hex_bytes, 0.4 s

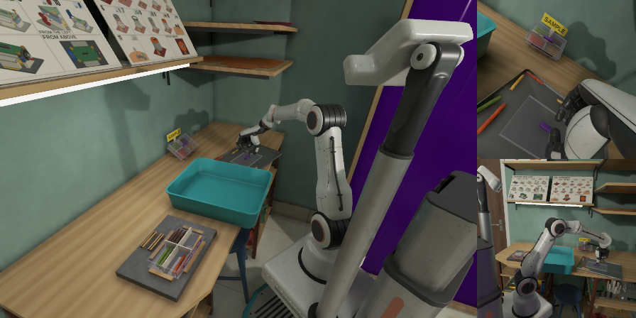R 77 610 1147, 0 100 -1, -82 0 57, 5, tips 24 47 155, 25 86 157, 9 62 105, -14 57 93, -31 55 85. Base. Camera 652, 2 49 87, 100 -4 0

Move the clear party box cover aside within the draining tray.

8078088757EE815800F5B800800800800800800800800800800800800800800800800800800
